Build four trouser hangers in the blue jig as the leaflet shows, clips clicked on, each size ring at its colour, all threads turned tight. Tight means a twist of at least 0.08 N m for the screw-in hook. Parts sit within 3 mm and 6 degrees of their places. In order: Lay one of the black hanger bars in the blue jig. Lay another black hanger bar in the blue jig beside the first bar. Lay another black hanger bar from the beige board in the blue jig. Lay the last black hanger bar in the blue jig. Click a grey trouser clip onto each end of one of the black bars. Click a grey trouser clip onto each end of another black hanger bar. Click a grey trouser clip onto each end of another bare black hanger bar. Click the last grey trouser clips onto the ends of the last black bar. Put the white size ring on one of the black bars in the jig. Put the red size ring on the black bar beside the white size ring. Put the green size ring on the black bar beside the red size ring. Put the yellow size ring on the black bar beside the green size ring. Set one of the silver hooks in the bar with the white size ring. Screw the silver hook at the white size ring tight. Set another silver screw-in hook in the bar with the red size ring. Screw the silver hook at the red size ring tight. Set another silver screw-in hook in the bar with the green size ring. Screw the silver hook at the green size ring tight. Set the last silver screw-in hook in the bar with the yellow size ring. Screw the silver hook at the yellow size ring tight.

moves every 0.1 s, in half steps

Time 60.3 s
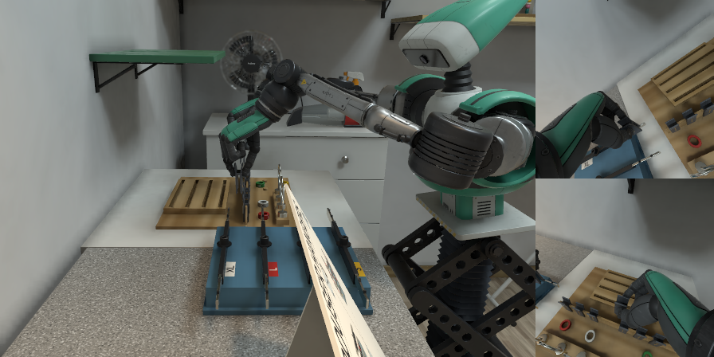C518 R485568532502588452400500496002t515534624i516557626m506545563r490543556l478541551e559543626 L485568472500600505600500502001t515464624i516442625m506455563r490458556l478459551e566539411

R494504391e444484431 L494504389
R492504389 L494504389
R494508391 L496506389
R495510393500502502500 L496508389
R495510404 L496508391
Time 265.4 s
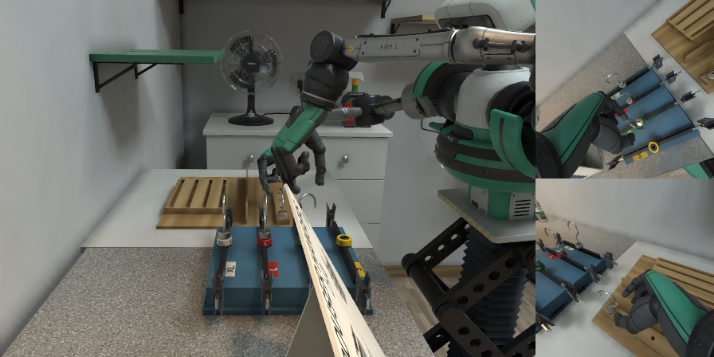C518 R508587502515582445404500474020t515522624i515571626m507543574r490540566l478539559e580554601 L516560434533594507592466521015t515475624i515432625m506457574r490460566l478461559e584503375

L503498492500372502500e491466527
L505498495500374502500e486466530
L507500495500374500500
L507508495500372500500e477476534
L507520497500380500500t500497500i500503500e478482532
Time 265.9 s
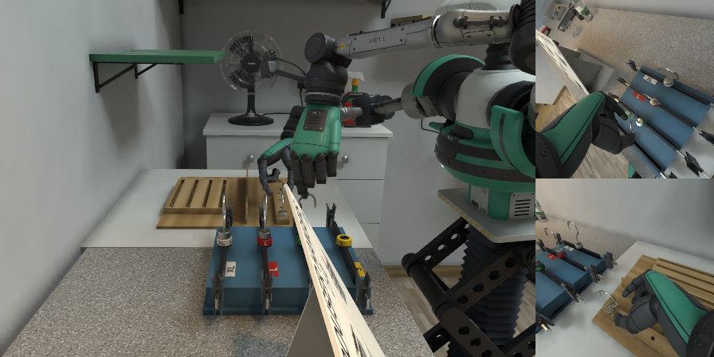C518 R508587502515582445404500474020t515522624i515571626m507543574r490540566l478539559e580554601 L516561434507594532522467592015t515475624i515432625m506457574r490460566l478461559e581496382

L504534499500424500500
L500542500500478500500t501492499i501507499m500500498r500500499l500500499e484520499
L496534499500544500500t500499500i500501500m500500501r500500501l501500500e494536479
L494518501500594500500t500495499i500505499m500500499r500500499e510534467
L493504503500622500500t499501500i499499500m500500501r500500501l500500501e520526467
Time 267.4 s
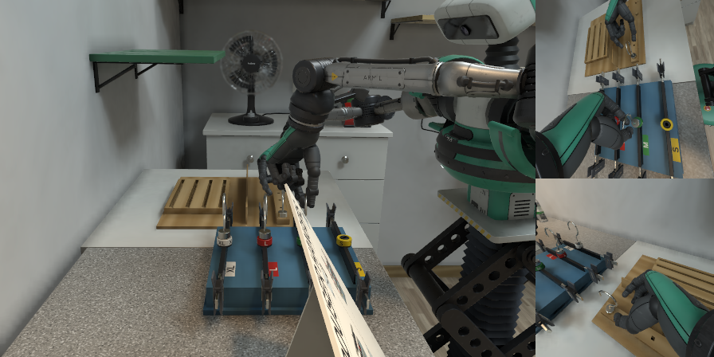C518 R508587502515582445404500474020t515522624i515571626m507543574r490540566l478539559e580554601 L516569435515594468543465417000t516463623i516444624m507456567r491460559l479460554e580512373

L510500502500628500500m500500502r499499501l500500502e472510517
L510500500500628500500t499504500i499495500m500501503r499500502e474506518
L508498499498610500500r500500503l500501502
L502490500500528500500t499503500i499496500m500500502
L494482501500436500500i500497501l501500501
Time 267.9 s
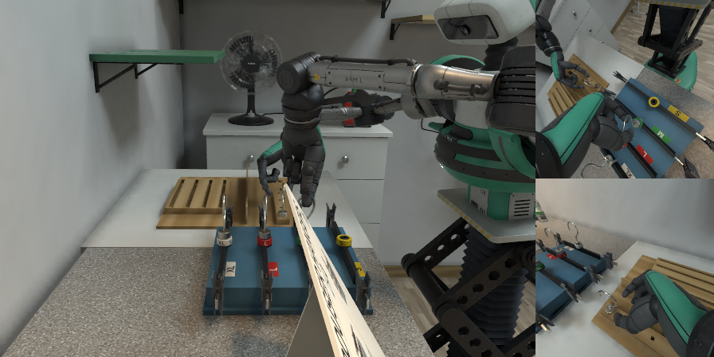C518 R508587502515582445404500474020t515522624i515571626m507543574r490540566l478539559e580554601 L516568435492594466481465408005t515468624i516439625m507456570r490459563l478460556e575514376

L492474499500384500500t500503501i500497501m500500502r500500501l501500502e527482485
L492472499502374500500t500505501i500495501m500500502r500500502l500500502e531474485
L492472497502374502500t500506500i499494500m500500502e531474487
L494476497500374502500t500505500m500500502r500500502l500500502e526474493
L495484495500374500500r500500502e521476496
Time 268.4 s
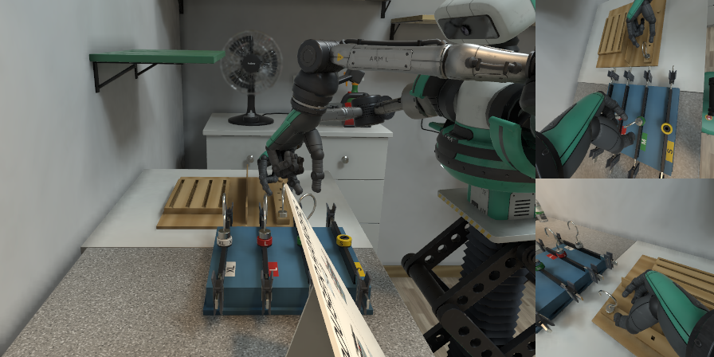C518 R508587502515582445404500474020t515522624i515571626m507543574r490540566l478539559e580554601 L516561435526594477573465442015t515474624i515432625m507456573r490459565l479461559e582509373

L495488493502372502500i500499500m499500502e516474501
L498492491502372502500e509472508
L499496492500374502500e501470514
L501500494500374500500e494470519
L503500494502372500500
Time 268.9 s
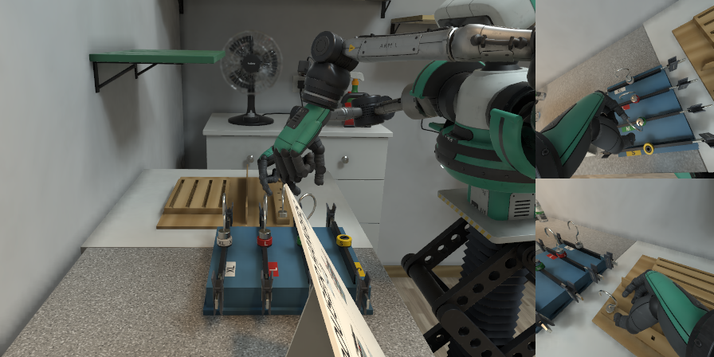C518 R508587502515582445404500474020t515522624i515571626m507543574r490540566l478539559e580554601 L516560434530594514585467541016t515475624i515432625m506456575r490459566l479460560e584502376

L503498494502372500500e484468530
L507502495500374500500
L507508495500374500500e477474536
L509520498500382500500t500497500i500503500e476484532
L504532499500422500500i500502500e480496521
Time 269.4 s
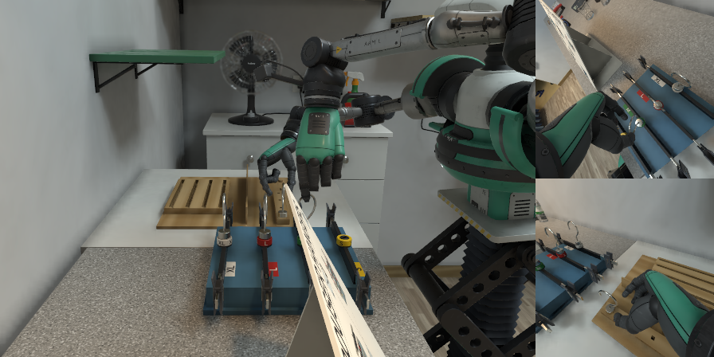C518 R508587502515582445404500474020t515522624i515571626m507543574r490540566l478539559e580554601 L516562434504594533513467593015t515474624i515432625m506456575r490459566l479460560e579496383

L502542500500468500500t501493499i501507499m500500498r500500499l500500499e486506508
L500532498t500499500i500501500m501500500r500501500l500501500
Lt500495499i500505499m500500499r500500499l500500499
Lt499500500i499500500m500500501r500500501l500500501
Lt500497499i500503499m499500500r499500500l501500500
Lt500502501i500499501m500500501r500500501
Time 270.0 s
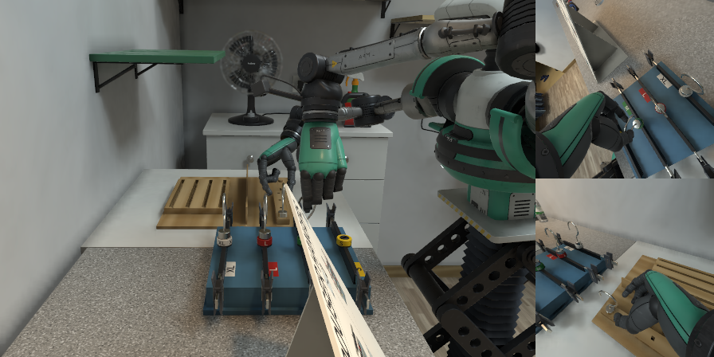C518 R508586502515582445404500474020t515522624i515571626m507543574r490540566l478539559e580554601 L516568433499594533500467594006t515468623i516438625m506457574r490460566l479461560e577497384

Lt500497500i500503500m500500499r500500499
L498502502500526500500t501492498i501508498m500500497r500500497l500500498e498520487
L493504503500574500500t500501500i500499500m500500501r499500500l500500501
L491506502500612498500i499496501m500500502r500500501l500500501
L493502503500626500500m500500502
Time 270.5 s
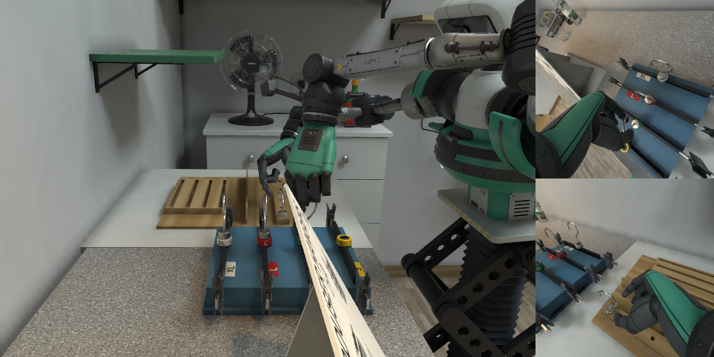C518 R508587502515582445404500474020t515522624i515571626m507543574r490540566l478539559e580554601 L516569434514594530540466585005t516467624i516439625m506457574r490460566l479461560e578501380

L497500506500626500500t499504501i499497501e522524469
L497498508500626500500
L497498508500628500500i500498500
L499500508500628502500e512524482
L501500508500626502500t499500500e506520487
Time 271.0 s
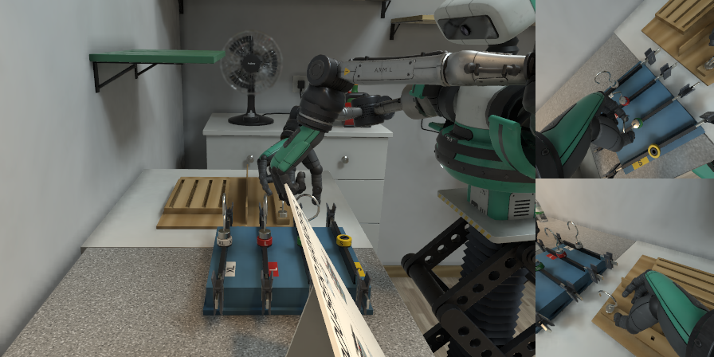C518 R508587502515582445404500474020t515522624i515571626m507543574r490540566l478539559e580554601 L516569434535594499594465501010t516471625i515436626m506457575r490460566l479461560e582508374

L503500507500626500500e499520492
L505500507500626498500i500501500
L507500507500628498500
L507500505500628500500t499499500e480516509
L508500503500628500500t499499500e480512510
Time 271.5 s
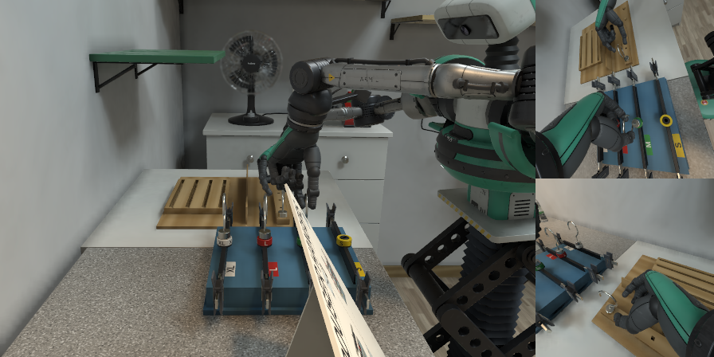C518 R508587502515582445404500474020t515522624i515571626m507543574r490540566l478539559e580554601 L516569435511594466533465412010t515471625i515436626m506457574r490460566l479461560e580513374

L508500501500626498500e475510516
L510500500500626498500t499499500e470510521
L506494499500574498500
L498486500500480500500t499498499
L492476501500404500500t499503499i499496499
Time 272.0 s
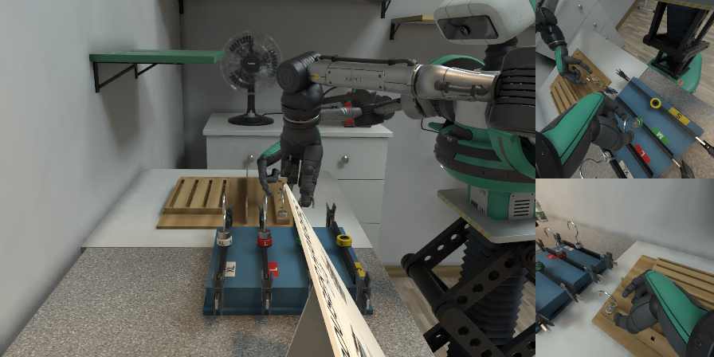C518 R508587502515582445404500474020t515522624i515571626m507543574r490540566l478539559e580554601 L516567435496594465490465407008t514470624i515436626m506457574r490460566l479461560e575514376

L492472501502376502500t500504500e529478485
L492472499502374502500i500496500e531472487
L494474497502374502500t501502500e528472491
L495480495502372500500e524478492
L495484493500372500500e516476499
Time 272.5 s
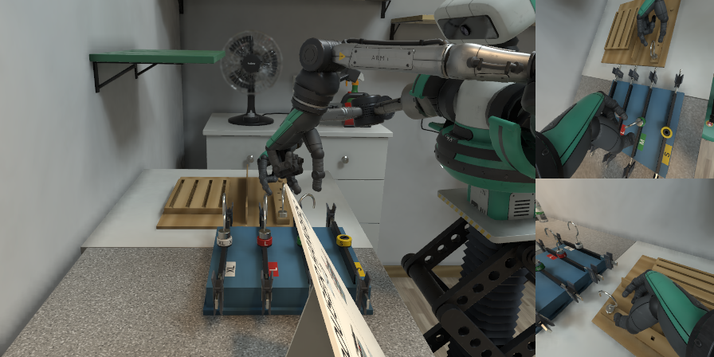C518 R508586502515582445404500474020t515522624i515571626m507543574r490540566l478539559e580554601 L516561435529594481580466450015t515474624i515432625m506457574r490460566l479461560e582509373

L497492493500374500500e509474506
L499496494500374500500e504472511
L501498492502372502500
L501498492500372502500e492470521
L503500494500374500500e487466528
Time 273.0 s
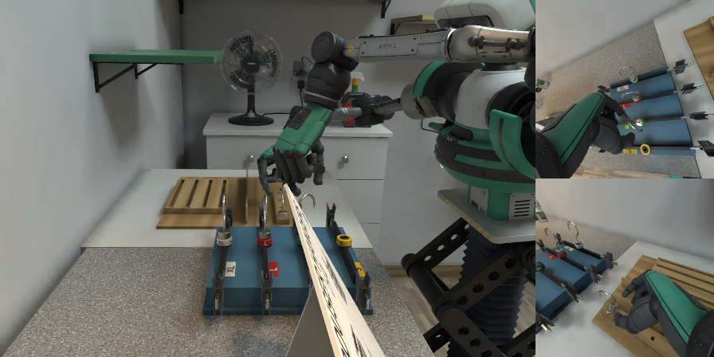C518 R508586502515582445404500474020t515522624i515571626m507543574r490540566l478539559e579554601 L516560434529594517580467550015t515474624i515432625m506457574r490460566l479461560e583502376

L505500495500374500500
L507504495500372500500e480474533
L507512497500372500500
L504524499500400500500t500496500i500505500
L504542499500448500500i500504499m500500499l500500499
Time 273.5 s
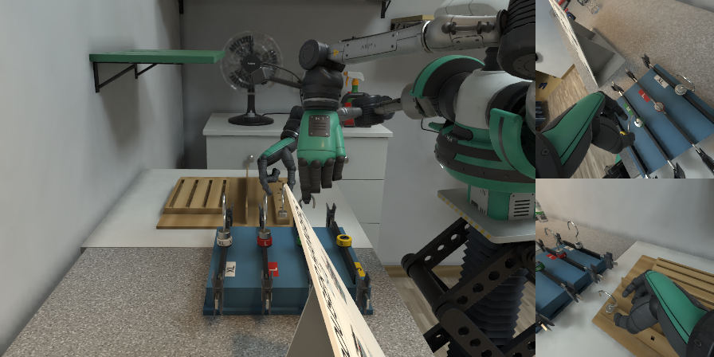C518 R508587502515582445404500474020t515522624i515571626m507543574r490540566l478539559e580554601 L516564434500594533502467594012t515473624i515434625m506457574r490460566l479461560e578497383

L498540500500512500500t500499500i500502500m500499500l500500499e494510497
L496526501500572500500t500499500i500502500e509512483
L494510501500612500500t501494499i501507499m500500499r500500498l500500499e519516473
L495502503500626500500t500499500i500501500m500501500r499500500l500500501e523524466
L495498505500626500500t500494499i500505499m500500499r500500499l501500500
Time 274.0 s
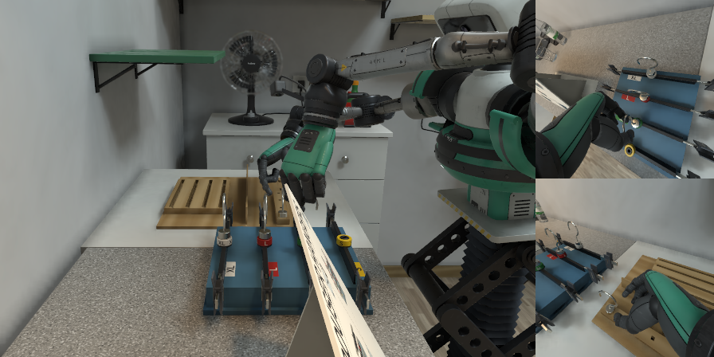C518 R508586502515582445404500474020t515522624i515571626m507543574r490540566l478539559e580554601 L516569434524594524566467567007t516469624i516438625m506457574r490460565l478461559e580501379

L495500507500626500500t500490497i501509497m500500497r500500497l501500498
L497500508500626500500e515528476
L499500508500628500500t500495499i501504499m500500497r500500497l501500497e512522482
L501498508500628500500t499501501i499498501m500500497r500500497l501500498e505524487
L504498509500626500500t499504502i499495502m500500497l500500498e498524491
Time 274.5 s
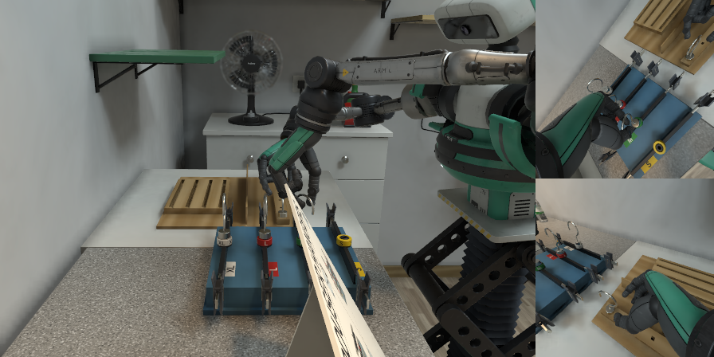C518 R508587502515582445404500474020t515522624i515571626m507543574r490540566l478539559e580554601 L515569434533594488589465471000t516462623i516444623m506456569r490460561l479461555e583507373

L503500507500600500500t499504501i499495501m500500497r500499498l500499498
L502498502500552502500t500502501i500498501m500500499l500499499
L502500500500516500500m500500501r500499501l500499501
Lt499503500i500497500m500500502l500500502
Lt499500500i500500501m500500502r500500502
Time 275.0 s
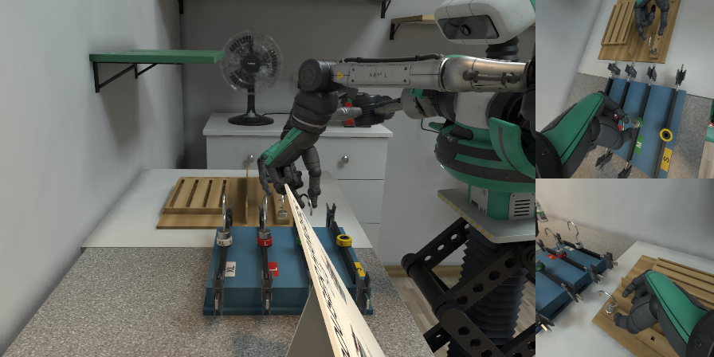C518 R508586502515582445404500474020t515522624i515571626m507543574r490540566l478539559e580554601 L516569435527594478574465442003t516466624i516440624m506456569r490459561l479460556e582510373

Lt498503500i499498500m500500502r500500502
L500500502502508500500t499502500i500498500m500500502l500501501
L502500502502524500500i500498500l500501501
L502500502502536500500m500500501r500500501l500500501
L502500502500542500500m500500501
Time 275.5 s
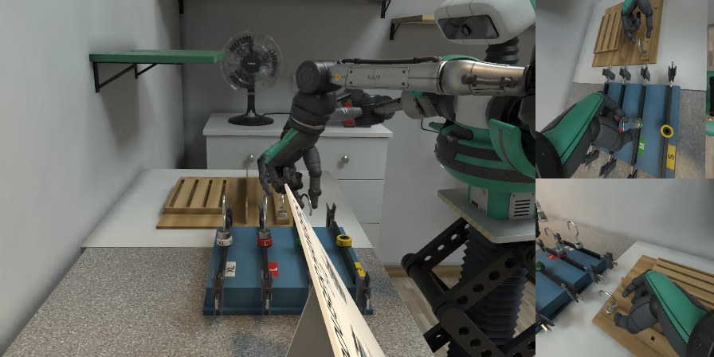C518 R508586502515582445404500474020t515522624i515571626m507543574r490540566l478539559e580554601 L516569435522594474563466430006t517468624i516438625m507456571r490459563l478461557e582511373

L502500502500538500500l501500501
L504500503500532500500r500500501
L504500503500526500500
L502500502500526500500e495496505
L502500502500526500500t497500500
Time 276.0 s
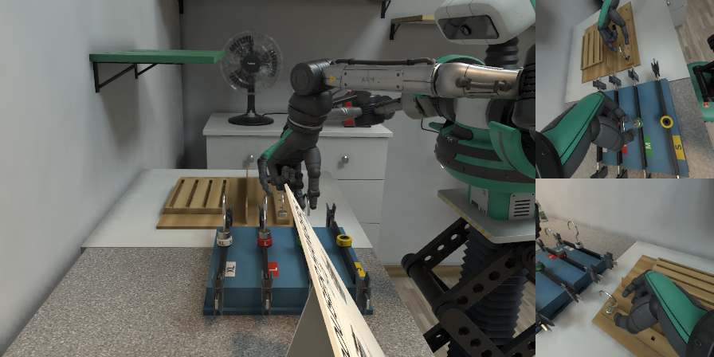C518 R508587502515582445404500474020t515522624i515571626m507543574r490540566l478539559e580554601 L516569435515594469542466416006t518469624i515438625m507456572r490459564l479461558e580512373

L502500502500526500500i500499500
L502500500500520500500
L502500500500514500500
L502500500500510500500
L502500502500510500500
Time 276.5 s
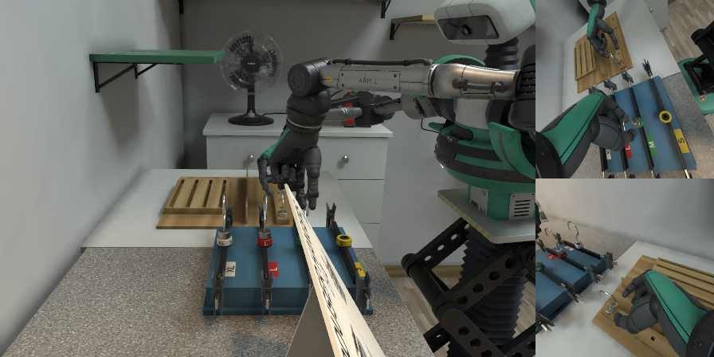C518 R508586502515582445404500474020t515522624i515571626m507543574r490540566l478539559e580554601 L516569435510594468530466411007t520469624i515438625m507456572r490459564l479461558e579513374

L502500502498510500500
L500500500500498500500
hold
hold
hold
hold
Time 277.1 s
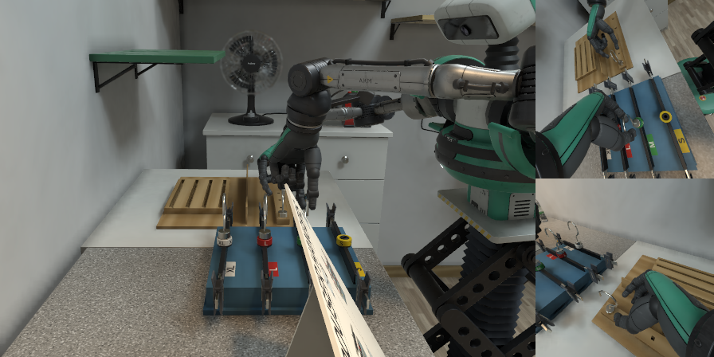C518 R508586502515582445404500474020t515522624i515571626m507543574r490540566l478539559e580554601 L516569435510594468531466411007t520469624i515438625m507456572r490459564l479461558e579513374

R504516489 L500500502498486498500
R508534477 L500500500498468498500t496501500i500499500m500500501
R509538473 L500500500500460498500t496502500i500497500m500500502r500500501l500500501
R506532477t500502500i500496500 L500498500500460500500t498503500i500496500r500500502l500500502
R506528481t500508500i500494500 L498498500500460500500t499503500e508486499
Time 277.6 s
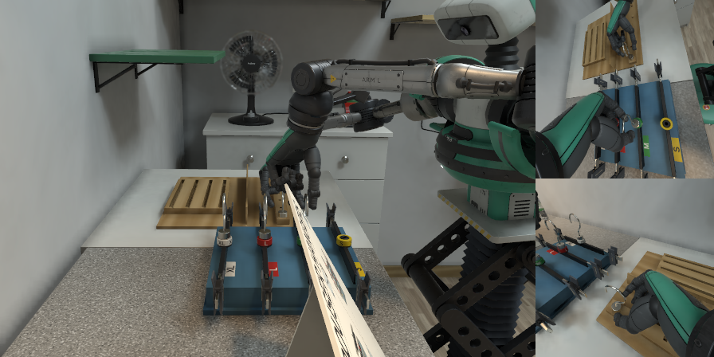C518 R510593497515582445404500474019t515523624i515571626m507543574r490540566l478539559e578558599 L516569435519594471551465421010t516471624i515436625m507456573r490459565l479461559e580512373

R505524483t500510500i500494500 L498498500500458500500
R504516491t500504500i500494500 L498496498500458500500
R501506496t500503500i500494500 L498494498500460500500
Rt500501500i500497499 L498492498500460500500
Rt501506498i501493497m500500498r500500498l501500499 L498486498500460500500
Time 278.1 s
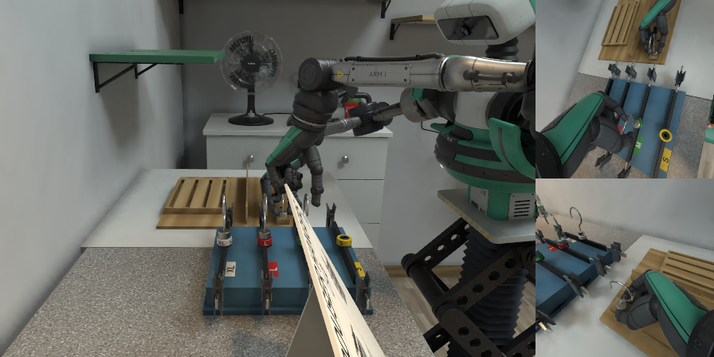C518 R510597495515582445404500474009t515529624i515563626m507543574r490540566l478539559e578560597 L516568435528594479576465445012t515473624i515434625m507456574r490459566l479461560e582510373

Rt501512497i502489496m500500497r500500497l501500497 L498478498500458500500
Rt501514496i502488496m500500497 L498470498500462500500
Ri502488496m500500497r500500497 L500464500500476500500e505480505
Rm500500497r500500497l501500498 L500460500
Rm500500497l501501498 L502472500
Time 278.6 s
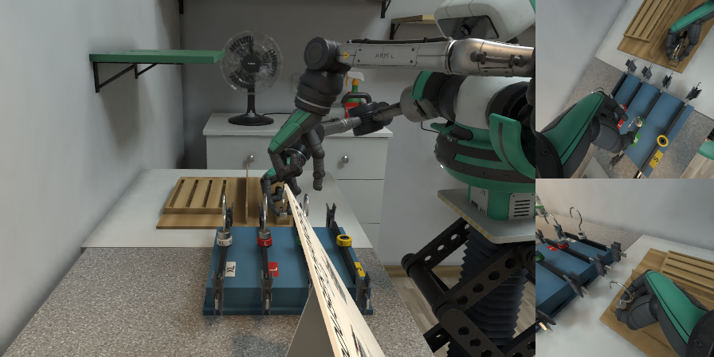C518 R510597495515582445404500474007t515531624i516562625m507544570r490540562l479539556e578560597 L516561435532594488588466466012t515473624i515434625m507456574r490459566l479461560e584506373

Rm500500497r500500497l500501498
hold
Rt502513496m500500497r500501497l500500498
R500496500 Lt500498500i500501500
R500486500m500500497r500501498l500501498 L500500500
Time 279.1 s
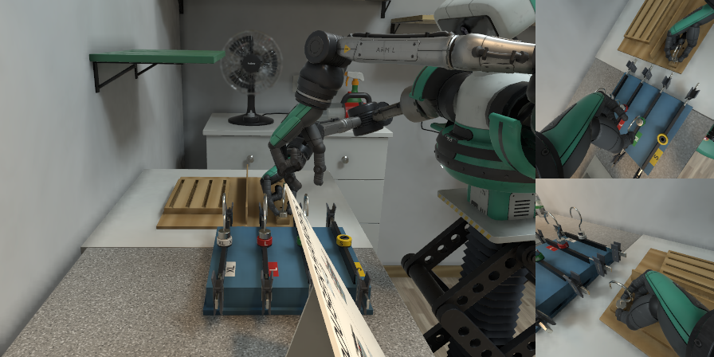C518 R510597495515582445404500474007t515531624i516562625m507544566r490541558l479540553e578560597 L516559435532594487587465466012t515473624i515434625m507456574r490459566l479461560e584506374

R500474500 Lt500493499i500505499m500500499r500500498l500500498
R500464500m500501498r499501499 Lt500501500i500499500m500500501r500501500l500501500
R503458496 L501500496500498500500t500496499i500503499m499500500r500501500l500500499
R511450474 L504498478500490500500t499502501i499499501m500500501l500500501
R524444447r500501499 L506494456500480500500t500498500i500501500
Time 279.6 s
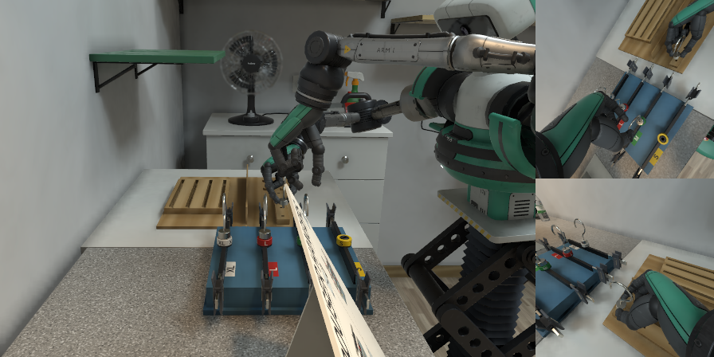C518 R511588493515582445403500474007t515531624i516562625m507545563r490542557l478541552e576558597 L516559433533594488588465468007t515468624i515437624m506456574r491460566l479461559e585506373

R532438427500498500500 L509494441500474500500t500493498i501506498m500500498r500499498l500499498
R535434421e451496458 L512494433500472500500t500501500i500500501m499500500r499500500l501500500
R535430419e446490451 L512494433500472500500m500500501l500500501
R535432421498498500500e445488445 L510492435498470500500
R532436427 L511492431498468500500i500499500r500500501
